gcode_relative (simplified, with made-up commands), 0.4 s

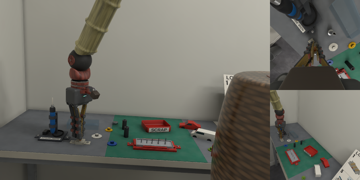R 706 -26 839, 0 0 -100, 2 -100 0, 7. Camera 97 529 1197, 54 -81 -21, -82 -56 7

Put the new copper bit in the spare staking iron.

G91 G1 X0.1 Y0.0 Z56.9 A0.0 B0.0 C0.0 S0.0
